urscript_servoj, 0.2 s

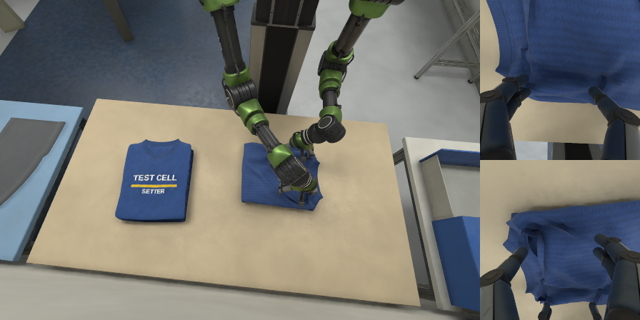R joints -34 21 78 33 -76 122, 507 135 67, 0 -1 -100, 0 -100 1, 102, tips 0 -59 146, 12 60 147, -12 60 147. L joints -6 -19 122 40 -96 103, 339 125 65, 0 0 -100, 0 -100 0, 92, tips 0 54 147, 12 -55 148, -12 -54 147. Torso joints 673. Base. Camera 770 -64 942, -39 -4 -92, -13 99 1
servoj([-0.5899, 0.3642, 1.3567, 0.5795, -1.3346, 2.1328]) # right
rq_move(49) # right
set_thumb([0.000, -0.059, 0.146]) # right
set_index([0.012, 0.060, 0.147]) # right
set_middle([-0.012, 0.060, 0.147]) # right
servoj([-0.0989, -0.3243, 2.1270, 0.6984, -1.6799, 1.7948]) # left
rq_move(70) # left
set_thumb([0.000, 0.054, 0.147]) # left
set_index([0.012, -0.055, 0.148]) # left
set_middle([-0.012, -0.054, 0.147]) # left
set_torso([0.673])
set_base([0.000, 0.000, 0.0000])

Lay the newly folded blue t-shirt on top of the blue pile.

servoj([-0.6004, 0.4013, 1.3218, 0.5756, -1.3309, 2.1425]) # right
rq_move(60) # right
set_thumb([0.000, -0.056, 0.146]) # right
set_index([0.012, 0.056, 0.147]) # right
set_middle([-0.012, 0.056, 0.147]) # right
servoj([-0.0428, -0.3363, 2.1552, 0.7065, -1.7286, 1.7639]) # left
rq_move(63) # left
set_thumb([0.000, 0.057, 0.146]) # left
set_index([0.012, -0.056, 0.146]) # left
set_middle([-0.012, -0.056, 0.146]) # left
set_base([0.000, 0.000, 0.0002])
